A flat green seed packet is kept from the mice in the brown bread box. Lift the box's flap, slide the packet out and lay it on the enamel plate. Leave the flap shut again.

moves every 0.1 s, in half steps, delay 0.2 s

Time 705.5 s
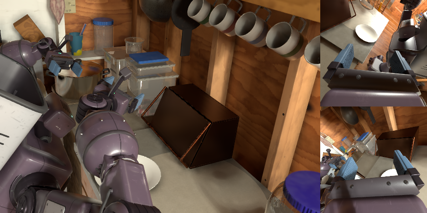C527 R482604481538508592587531461094e495616359 L419626568565529430436472429094e308641585

hold
R494492498501500498500 L498494499e502510507
R488476493502500497500e486482495 L494482498501500498500e506526522
R491464496e476464489 L491466496502500497500e509526532
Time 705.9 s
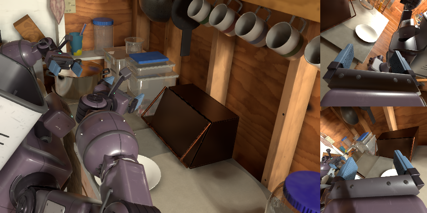C527 R481603480538507592587530461094e495616359 L419625568565529430436472429094e309642585

R498502503e500500500 L499504504499500502500
R481484495502500494500e494496498 L504504505
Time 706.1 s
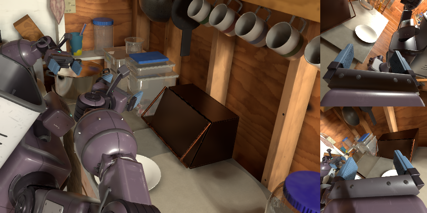C527 R483605481538509592586532461094e495616359 L418624568565529430436472428094e309643586

R483486492
hold
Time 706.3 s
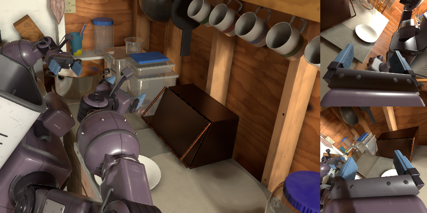C527 R481602480538506592587530461094e494615359 L419625568565529430436472429094e309643586

hold
hold
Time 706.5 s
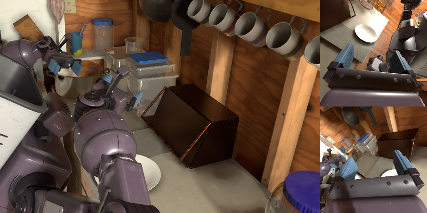C527 R481602480539507592587530461094e494615359 L419624568565529430436472429094e309643586

Le495492494
Le496482489
L500500500e496478489
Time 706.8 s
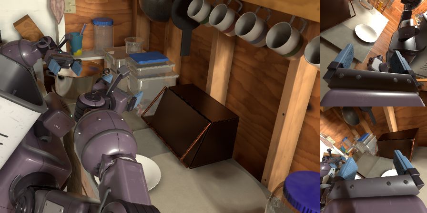C527 R481602480539507592587530461094e494615359 L419624568565529430436472429094e309642586

Le498486493
hold
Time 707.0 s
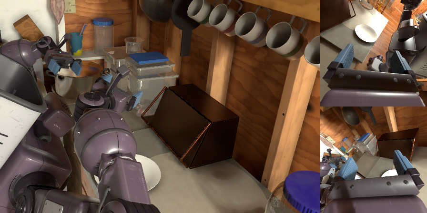C527 R480602480539507592587530461094e494615359 L418624568565529430436472429094e308640585

hold
hold
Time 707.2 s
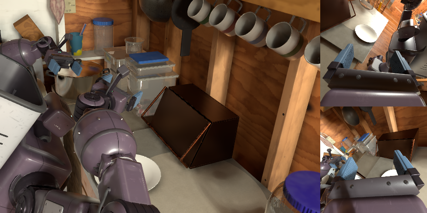C527 R481602480539507592587530461094e495615359 L418624568565529430436472429094e308639584

hold
Le498488493
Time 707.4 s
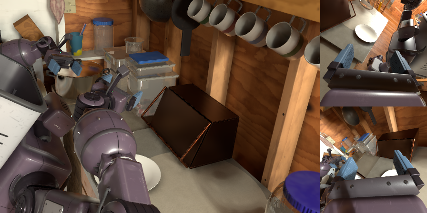C527 R480602480539506592587530461094e494615359 L418624568565529430436472429094e308639584

Le495474486
Le495466481
R500500500 Le495470484
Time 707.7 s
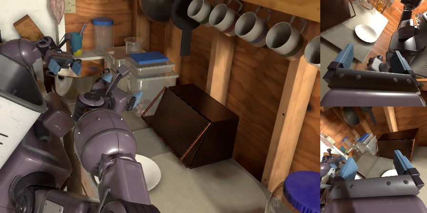C527 R480602480539507592587530461094e494615359 L418625568565529430436472429094e308637583

hold
hold
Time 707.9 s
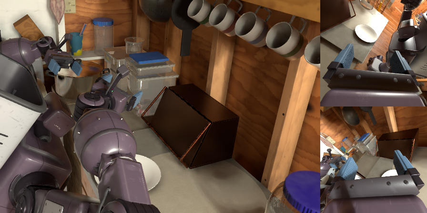C527 R480602480539506592587530461094e495615359 L418624568565529430436472429094e307633581

hold
hold
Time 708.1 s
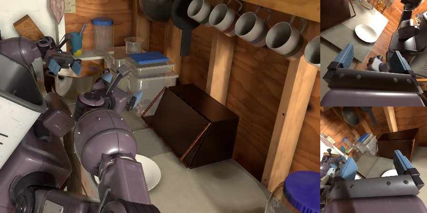C527 R480602480539507592587530461094e494615359 L418624568565529430436472429094e307633581

R498498499 L500498500
R494486498501500498500e494492498 L496488499501500498500e501520516
R491472496e483474492 L492474497e503534530
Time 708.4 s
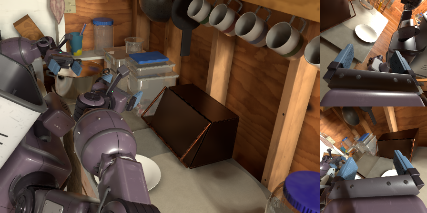C527 R480602480538506592587530461094e494615359 L418624568565529430436472429094e307633581

R490460497501500498500e465454483 L491462496500500497500e504526538
R489450494501500498500e451438478 L491452496501500498500e508512539
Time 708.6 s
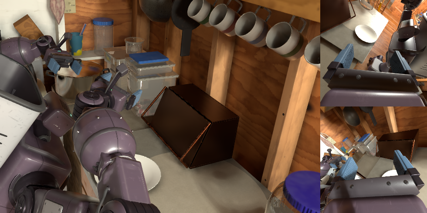C527 R479598480539505592588529462094e493613358 L417620568565529430435473429094e307637584

R494442495500500497500e444430478 L494442495501500498500e514500538
R498448499e446432479 L498446499501500498500e513488530
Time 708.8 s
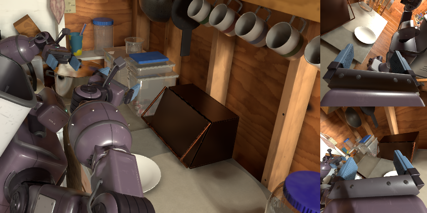C527 R478593479538505592588529462094e488606356 L416616567566528430435474429094e308638588

R503458500e452440484 L502458501e507478520
R501462498e458442486 L500462500e505474514
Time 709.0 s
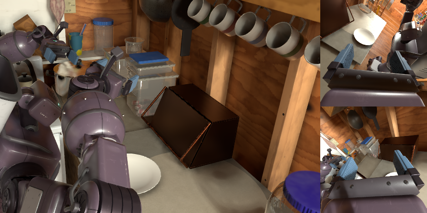C527 R477586479538505592588528462094e482598354 L416609567566528430435475429094e309637591

R500460497e454438488 L498460499e503470512
R500460500e453434489 L500460500e503466510
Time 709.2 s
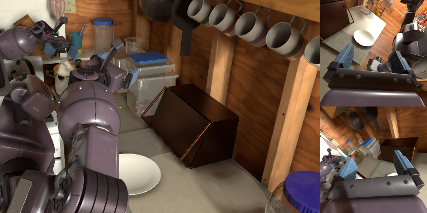C527 R478583479538505592588528462094e477592352 L416606567566528430435475429094e310634593

R502466501e456436492 L502464501e501462508
R506464502e458434493 L504462501e502460507
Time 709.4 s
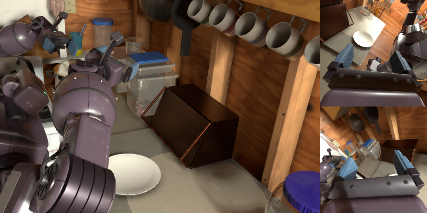C527 R477577479538505592588528462094e472585351 L416600567566528430435475429094e310631594

R506460502e458432496 L504460501e502458507
R504460501e461432498 L503458502499500502500e504456505
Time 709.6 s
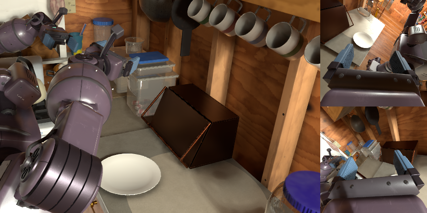C527 R478574479538505592588529462094e467578351 L416597567566528430435474429094e311627595

R508464503499502502500e464434501 L505462504e504456505
R510470503e472440504 L508466503500498503500e505460504
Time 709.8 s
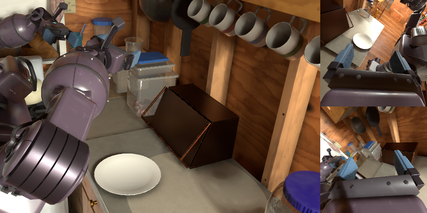C527 R478568479538505592588529462094e463571350 L417591567565528430435474429094e311622595

R509476504499500504500e482448504 L508474503500498503500e503466502
R509488504e494464505 L506486505499500502500e506482505
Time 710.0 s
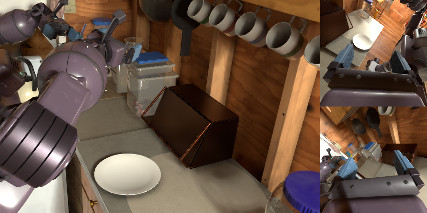C527 R479566479539505592588529461094e460564351 L417589567565529430435473429094e311617596

R508500503499500502500e502486504 L505498504499500502500e510504507
Re503502502 L505502504
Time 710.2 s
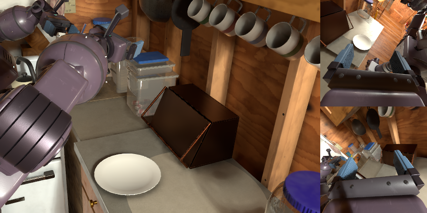C527 R480564480538506592587530462094e459559351 L418587568565529430435472429094e312615596

hold
hold
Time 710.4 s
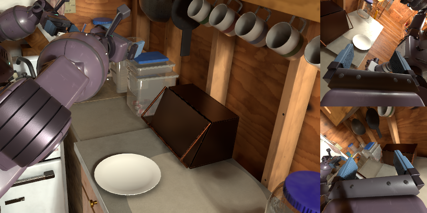C527 R481565480538507592587530461094e459560352 L419588568565529430436472429094e313616597

R494494498
R501502496498498499500
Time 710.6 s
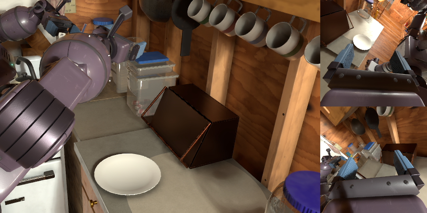C527 R481565480538507592587530461094e459560351 L419587568565529430436472429094e313616597

R512516481497494498500
R518526466495490496500
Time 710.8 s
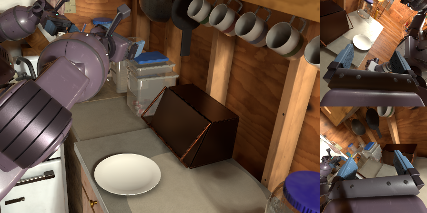C527 R481565480538507592587530462094e459560351 L418587568565529430436472429094e313616597

R520530457494488495500
R521532456492488494500
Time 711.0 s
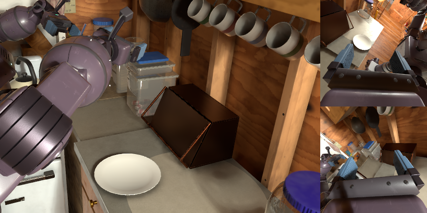C527 R483569475534509594590527465094e459564347 L419587568565529430436472429094e313616597

R522534459492488494500
R518528466494490495500
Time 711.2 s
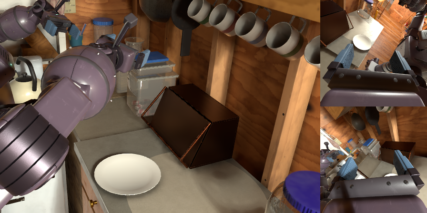C527 R485571472531510595591525468094e458568343 L418587568565529430436472429094e313616597

R513520473495492496500
R511516478495494496500
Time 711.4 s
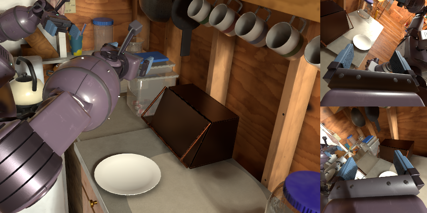C527 R487575467526512596593523472094e457570339 L419587568565529430436472429094e313616597

R512516481495494496500
R514520478495494496500
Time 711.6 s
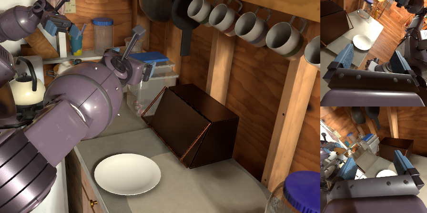C527 R488576465524513596594521473094e456572337 L418587568565529430436472429094e313616597

R513520477497494498500
R513524473495494496500
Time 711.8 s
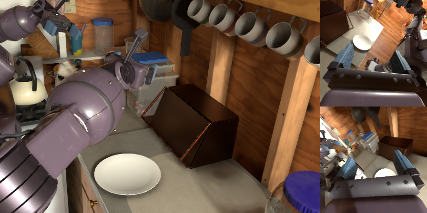C527 R490579462522515596595520476094e457577335 L419587568565529430436472429094e313616597

R518538466492492494500
R524552458492490494500
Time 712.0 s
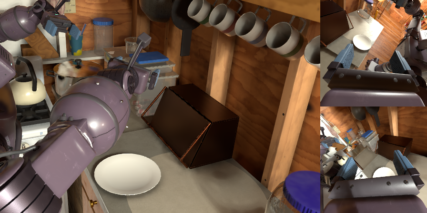C527 R491582459519516597596518478094e458582333 L418587568565529430436472429094e313616597

R527568455492490494500
R524582458490492493500
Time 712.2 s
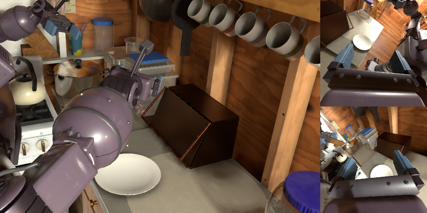C527 R493587456517518597597516480094e459589330 L418587568565529430436472429094e313616597

R521592469490496493500e494558478
R519598479493502492500e491538486
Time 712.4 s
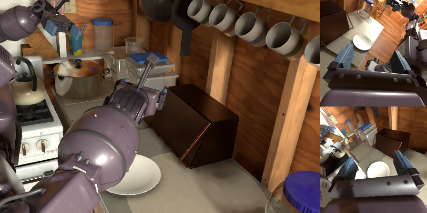C527 R496598451514521597598512483094e459598327 L418587568565529430436472429094e313616597

R517602488495506494500
R518602493494508495500
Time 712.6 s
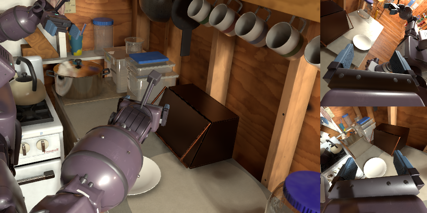C527 R497606449515523596598510483094e458602325 L418587568565529430436472429094e313616597

R520598497495510496500
R520594497495510496500
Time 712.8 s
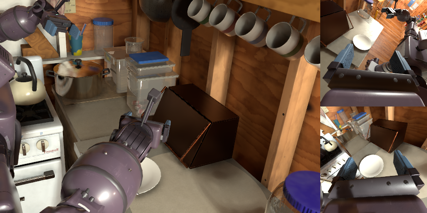C527 R499617448518524595598508480094e457604324 L418587568565529430436472429094e313616597

R518586496495508496500
R514578495498508496500
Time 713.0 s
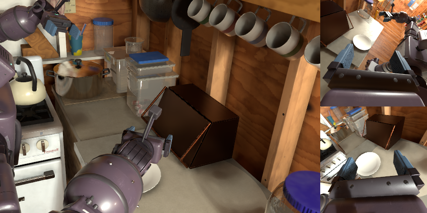C527 R501627448522525594597506476094e458603325 L418587568565529430436472429094e313616597

R510572497498508496500
R507566498497508498500
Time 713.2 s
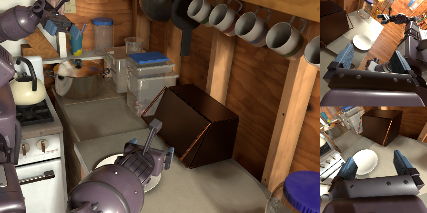C527 R503635448525525594596504473094e460604326 L419587568565529430436472429094e313616597

R504560498496508499500e519502512
R501560498496508499500e518514509
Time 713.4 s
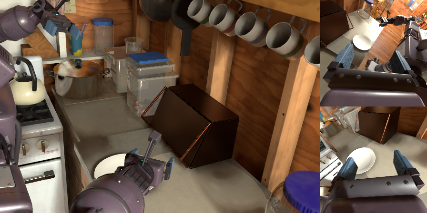C527 R504644448528526592595503470094e462604327 L418587568565529430436472429094e313616597

R502558501497506498500
R506550509497508500500
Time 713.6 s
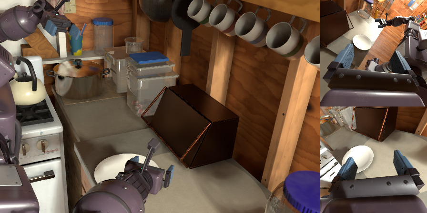C527 R504649448530527591595502468094e464605328 L418587568565529430436472429094e313616597

R507542518496510502500
R506538522494512501500e531528519
